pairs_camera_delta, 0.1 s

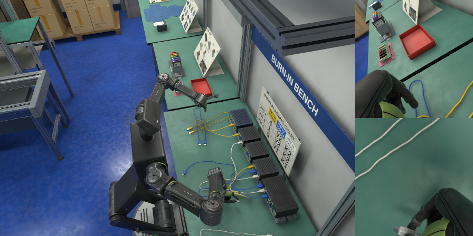R 324 454 1516, 88 35 32, -46 80 39, 0, tips 16 37 124, 16 56 125, 7 45 63, -10 43 56, -22 42 51. L 193 -65 1929, 24 66 71, 18 69 -70, 11, tips 15 -28 125, 15 -66 125, 6 -43 74, -10 -40 66, -21 -39 60. Base. Camera 1498, -8 -71 -70

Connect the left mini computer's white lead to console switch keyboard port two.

R: position x=+24 y=+4 z=-6 rotation rx=+4.5 ry=-7.0 rz=-15.8 thumb thumb_x=+2 thumb_y=+12 thumb_z=-4 index index_x=+2 index_y=-13 index_z=-4 middle middle_x=+0 middle_y=+0 middle_z=+0 ring ring_x=+0 ring_y=+0 ring_z=+0 little little_x=+0 little_y=+0 little_z=+0 | L: position x=+0 y=+0 z=+0 rotation rx=+0.1 ry=+0.0 rz=+0.0 grip=-1 thumb thumb_x=+0 thumb_y=+0 thumb_z=+0 index index_x=+0 index_y=+0 index_z=+0 middle middle_x=+0 middle_y=+0 middle_z=+0 ring ring_x=+0 ring_y=+0 ring_z=-1 little little_x=+0 little_y=+0 little_z=+0 | base forward=+0 left=+0 turn_left=+0.0
